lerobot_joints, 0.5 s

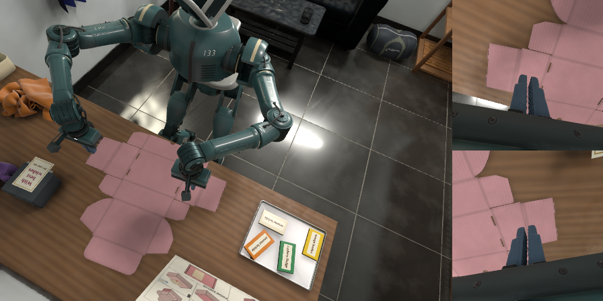R joints 106 32 -102 74 -76 91 -140, 553 -198 141, 0 0 -100, 1 -100 0, 5. L joints 98 30 -88 74 -85 98 -135, 552 171 145, 0 0 -100, 1 -100 0, 5. Torso joints 254. Base. Camera 850 302 974, -49 -7 -87, -33 94 11
{"right_j1.pos": 106.3, "right_j2.pos": 32.2, "right_j3.pos": -102.2, "right_j4.pos": 74.1, "right_j5.pos": -75.9, "right_j6.pos": 90.9, "right_j7.pos": -140.3, "right_grip.pos": 4, "left_j1.pos": 98.1, "left_j2.pos": 29.8, "left_j3.pos": -87.6, "left_j4.pos": 73.9, "left_j5.pos": -85.0, "left_j6.pos": 98.0, "left_j7.pos": -134.9, "left_grip.pos": 5, "t1.pos": 253.7, "forward.pos": 0.0, "left.pos": 0.0, "turn_left.pos": 0.0}

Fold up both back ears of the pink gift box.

{"right_j1.pos": 104.9, "right_j2.pos": 28.1, "right_j3.pos": -102.0, "right_j4.pos": 68.4, "right_j5.pos": -76.1, "right_j6.pos": 90.6, "right_j7.pos": -141.8, "right_grip.pos": 0, "left_j1.pos": 96.8, "left_j2.pos": 31.3, "left_j3.pos": -88.1, "left_j4.pos": 71.2, "left_j5.pos": -86.3, "left_j6.pos": 96.8, "left_j7.pos": -139.4, "left_grip.pos": 0, "t1.pos": 253.7, "forward.pos": -0.1, "left.pos": 0.1, "turn_left.pos": 0.0}
